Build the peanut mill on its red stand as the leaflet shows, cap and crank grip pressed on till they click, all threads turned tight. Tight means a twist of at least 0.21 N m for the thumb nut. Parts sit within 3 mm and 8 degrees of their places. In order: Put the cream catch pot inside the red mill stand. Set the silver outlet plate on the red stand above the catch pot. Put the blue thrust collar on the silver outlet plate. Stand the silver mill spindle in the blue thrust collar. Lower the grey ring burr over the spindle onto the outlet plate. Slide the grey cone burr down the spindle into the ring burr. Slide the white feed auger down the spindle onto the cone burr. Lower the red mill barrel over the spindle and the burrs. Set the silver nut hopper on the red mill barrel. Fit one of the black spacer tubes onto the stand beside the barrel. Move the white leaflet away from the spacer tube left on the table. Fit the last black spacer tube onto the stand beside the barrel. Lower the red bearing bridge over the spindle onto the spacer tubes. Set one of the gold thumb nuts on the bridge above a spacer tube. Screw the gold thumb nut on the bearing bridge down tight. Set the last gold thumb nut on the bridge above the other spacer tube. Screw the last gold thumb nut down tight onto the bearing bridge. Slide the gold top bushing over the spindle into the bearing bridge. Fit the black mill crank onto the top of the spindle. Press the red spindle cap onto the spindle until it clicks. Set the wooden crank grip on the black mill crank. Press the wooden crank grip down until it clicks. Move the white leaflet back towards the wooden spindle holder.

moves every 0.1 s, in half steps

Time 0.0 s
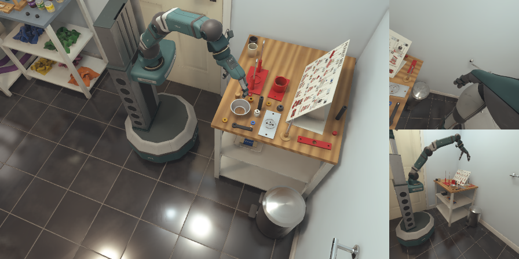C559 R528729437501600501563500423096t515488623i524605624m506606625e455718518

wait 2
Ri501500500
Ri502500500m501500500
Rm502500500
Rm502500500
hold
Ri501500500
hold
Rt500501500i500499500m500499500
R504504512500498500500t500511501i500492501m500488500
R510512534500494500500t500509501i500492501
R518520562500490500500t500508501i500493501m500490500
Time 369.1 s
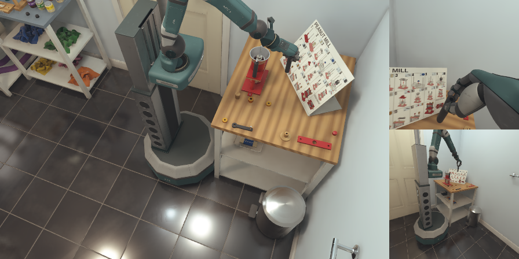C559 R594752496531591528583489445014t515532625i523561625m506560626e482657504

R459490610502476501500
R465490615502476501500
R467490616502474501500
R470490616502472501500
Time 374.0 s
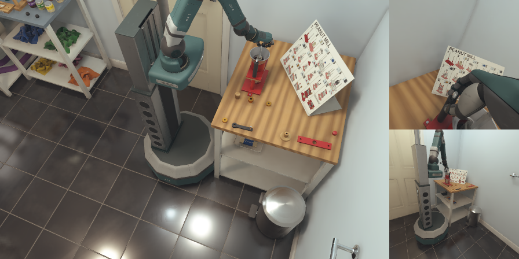C559 R577786549510594533599493491022t514528625i524565625m506565626e500664518

Rt501493499i500507500
Rt501496500m500504500
R500496500t501500500
R500482500
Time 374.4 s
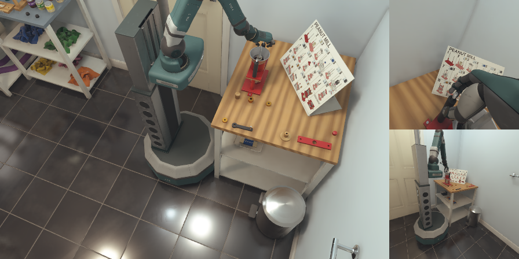C559 R577785549510594533599493491033t515523624i524570625m506571626e500664518

R500468500m500499500
R500462500
R501464498
R501478498
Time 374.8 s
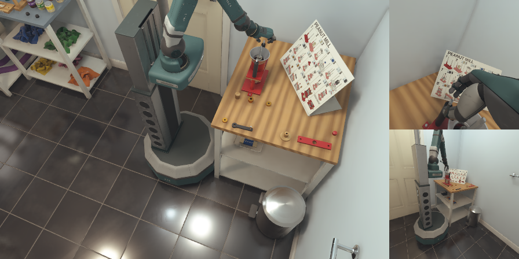C559 R577778549510594533599493491032t515523624i524570625m506571626e494661516

hold
hold
R500500500
R501496498
R509482491500502500500
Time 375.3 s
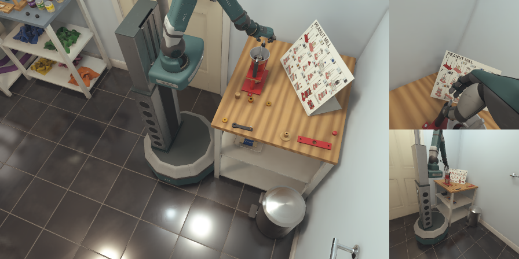C559 R577778549510594533599493491032t515523624i524570625m506571626e493661515

R521470478501506498500t500504500i500496500m500494499
R541480456501512496500m500494500
R559500434501518496500i500496500m500495500
R572524423501520496500t500503500i500496500m500496500
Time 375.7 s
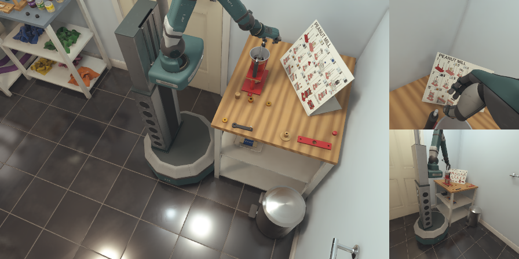C559 R585774541514593533598491483024t515527624i524567625m506565625e494661513

R575534418499520494500t500503500i500496500m500497500
R573540417500518493500t500503500i500496500
R572542416500518493500t500503500
R572542416500518493500t500504499i499498499m500497499
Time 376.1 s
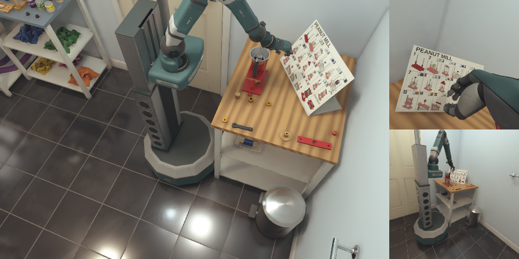C559 R600782525522593530595488470017t516530624i524562625m506562625e508667510

R573542414499516492500t500502500i500499500m500499500
R570542412497516493500t500505499i499497500m500497499
R568542411497516493500t501510497i499495499m500495498
R564542410499516492500t500501500i499500500m500499500
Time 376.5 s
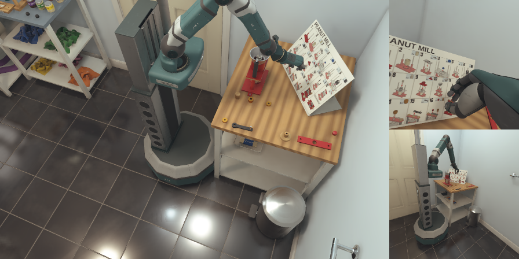C559 R614790509529592527590484460008t516536623i523559625m506559624e521677505

R562542409499516492500t499496501i500503500m500503501
R559542407497516493500i501504501
R555540404497514493500
R551540401497514493500
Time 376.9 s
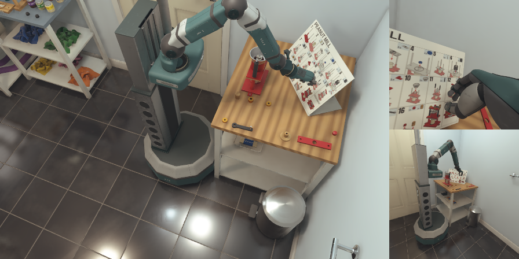C559 R627799491535591523585479451014t515532624i524562625m506561625e530688497

R546540400497514493500
R541542397497514493500
R537542396497514493500
R534540394497514493500
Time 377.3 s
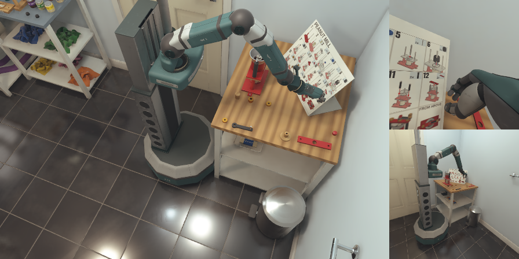C559 R636807471541590518578476443015t515532624i524562625m506562625e537700488

R531538394497514493500
R529540393497514493500
R529540393497514493500
R527540392496514492500
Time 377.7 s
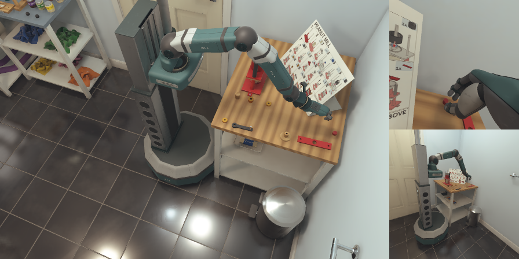C559 R643815450546588512572472436015t515532624i524562625m506562625e540713479

R527538392495512494500
R527538396496512495500
R527536404496510495500
R521530419496510495500
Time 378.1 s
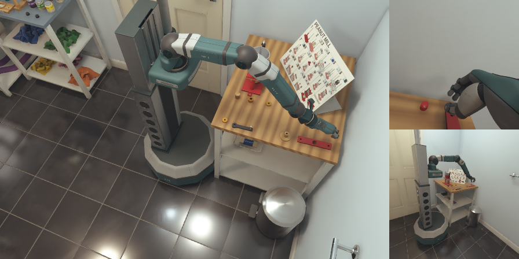C559 R649822429549587506565468431015t515532624i524562625m506562625e541730471

R514522439496506495500
R508516464498504496500
R503514485
R501510496
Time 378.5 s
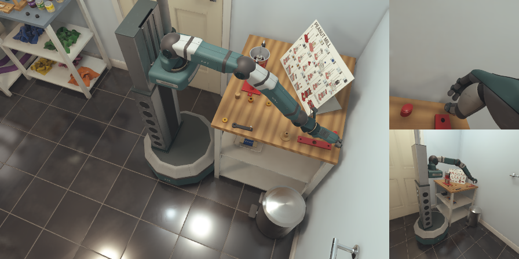C559 R651826421551586504562466430015t515532624i524562625m506562625e540740468

R498508499
hold
hold
hold
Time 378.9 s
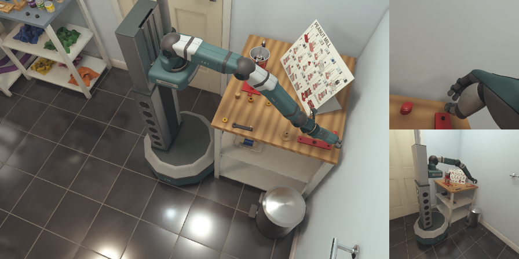C559 R651827421551586504562466430015t515532624i524562625m506562625e540741468

R498514499
R498528499
R498532499
R498524499
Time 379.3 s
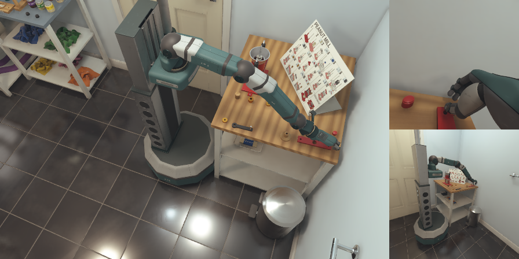C559 R651832420551586504562466430015t515532624i524562625m506562625e540746468

R498518499
R498516499
hold
hold
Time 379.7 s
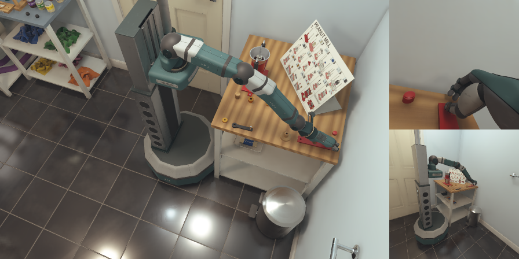C559 R651835420551586503562466430014t515533624i524562625m506562625e540749468

Rt500499501
hold
R500502503t500498501
R504504512500498500500t499498501
R504504525500496500500t499497501
R505504535500496500500
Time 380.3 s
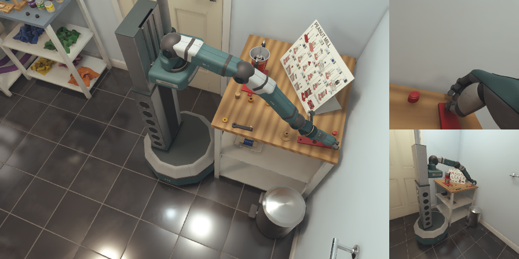C559 R651835423551586504563465431013t515534624i524562625m506562625e540748469

R506504543500494500500
R507504549500494500500t499495501
R505504548500494500500t499494501
R496504547502494501500t499494501
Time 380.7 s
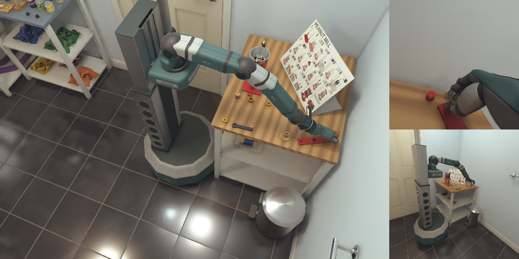C559 R652835432552585506566465433013t516534624i524562625m506562625e542745472

R489504546500494503500t499493501
R478504541
R472504536500496500500
R466504535t498494501
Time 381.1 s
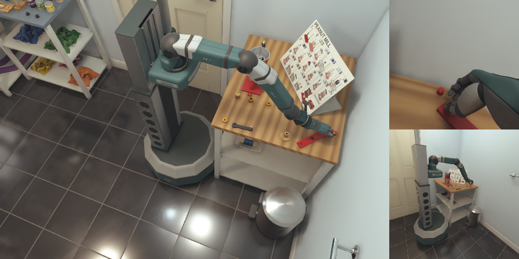C559 R647834440551586508568465435015t516532624i524562625m506562625e543738474

R466506535
R464506533500498503500
R465504532500496503500t497494501
R469498530
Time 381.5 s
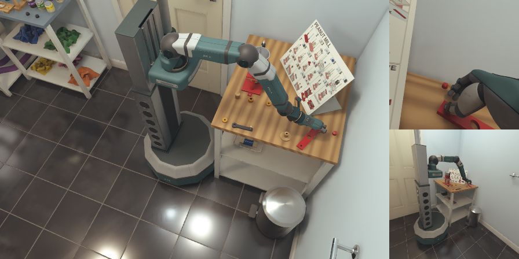C559 R640834446551586509569466436015t516532624i524562625m506562625e543730476

R475488524500498500500
R487470515
R495458507t499498500
R500462503t501503499
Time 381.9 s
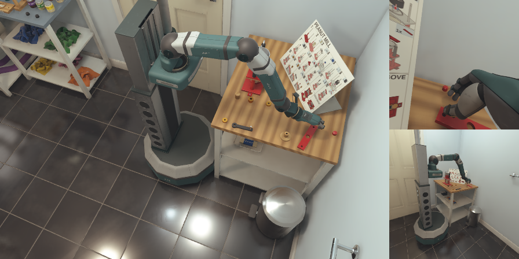C559 R638829449551586509569466437020t513527625i524562625m506562625e542723477

R502478501t501505499
R502490501
R500494500t501503500
R500496500
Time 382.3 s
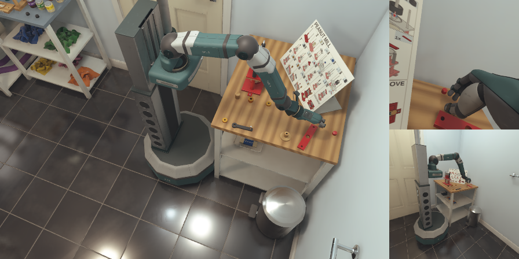C559 R638826449551586509569466437015t515532624i524562625m506562625e542720477

hold
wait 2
Rt500498500i500502501
Rt500489502i499513503m499493494
Rt500475502i497525502m499482476
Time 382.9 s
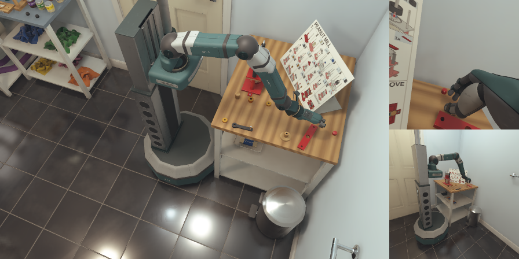C559 R638826449551586509569466437019t515529625i524566627m506560624e542720477

Rt500463499i495533499m500482461
Rt501469498i494530496m501491463
Rt501479496i495518496m501500475
Rt500490497i496509497m500501488
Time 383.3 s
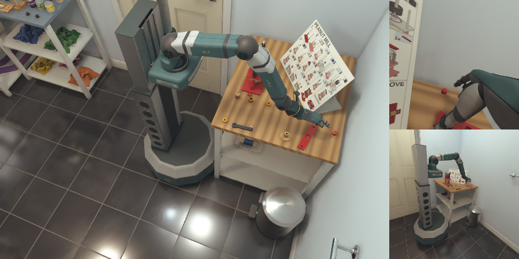C559 R638826449551586509569466437066t515492624i518602625m506543580e542720477

Rt500496499m500500494
hold
hold
R491504491501500508500t500510501i500490502
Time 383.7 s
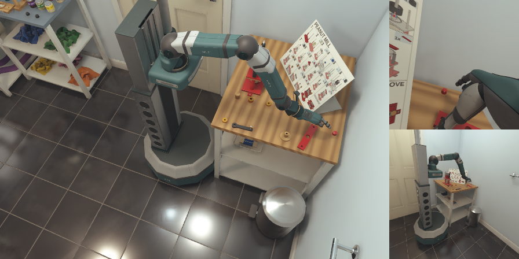C559 R638826449551586509569466437072t515488623i515606624m506543575e542720477

R484508481502500518500t500516501i500482498
R475512470503502527500t500514499i500483496
R471516465506502533500t500511494i500486487
R469518461506502536500t500511487i500489485
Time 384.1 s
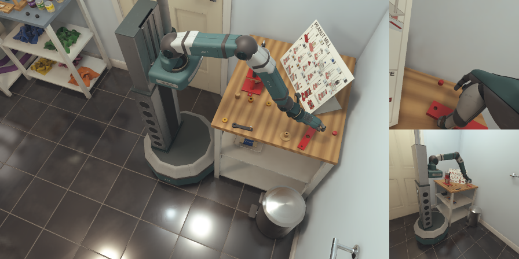C559 R633829444536593511573480435044t516505623i516585619m506543575e540718475

R469516461507500535500t500511484i499496492
R473514466506500529500t499504491i500497495
R479512475504500522500t500502497i500501500
R489510485504500512500t500502501i501497499m500500499
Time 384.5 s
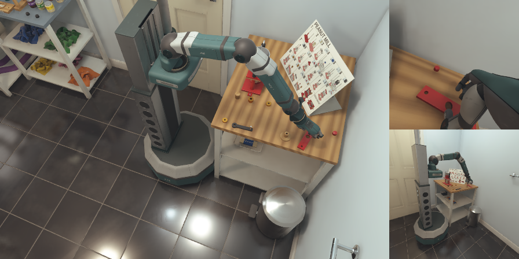C559 R627832438516598515576498435032t515514609i516578609m506543575e539719472

R495510494t501503497i501499498m500500499
R498510499t500503500i500497499
R498508499t500506499i500494498m500500497
Rt500500499i500501500m500500501
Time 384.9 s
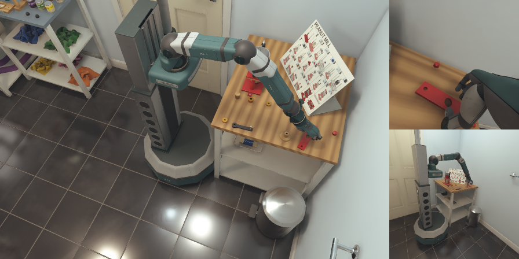C559 R626834437514598516576500435026t516518609i516575608m506544573e539720471

Rt500499498i500502500m500500501
hold
hold
R501514498
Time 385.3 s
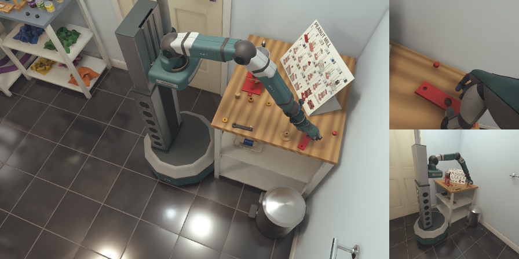C559 R626834437514598516576500435028t516517607i516577608m506543574e539720471

R501530498
R501534498
R500528500
R500518500
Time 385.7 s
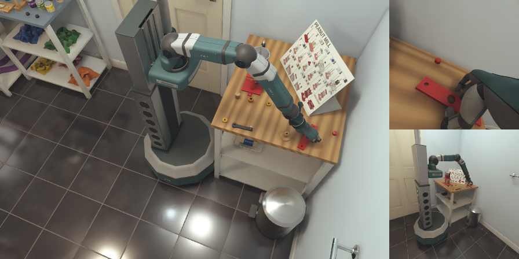C559 R626839437514598516576500435028t516517607i516577608m506543574e540725471

R500514500
R501508498
R500504500
hold
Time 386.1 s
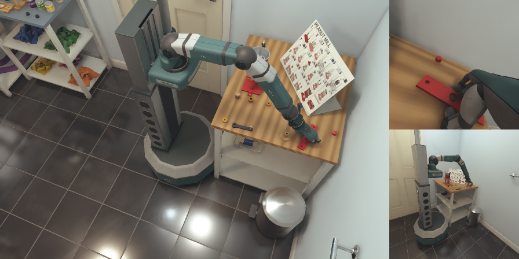C559 R626842437514598516576500434028t516517607i516577608m506543574e540727470

hold
Rt501506500i500495500
hold
Ri501495500
Ri501495500
Ri501495500
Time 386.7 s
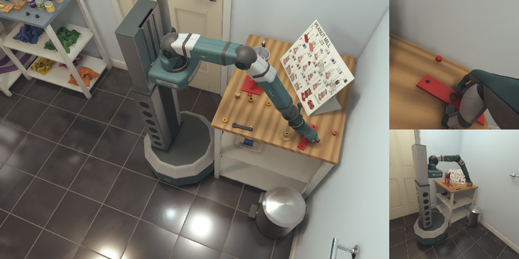C559 R626842437514598516576500435020t517522607i517571608m506543574e540727470

Rt500497500i500499500
Rt499501499i500497498m500500499
Rt500506498i501493497m500500497
Rt500510497i501491496
Rm500500497
Rt501511497i502489496m500500497
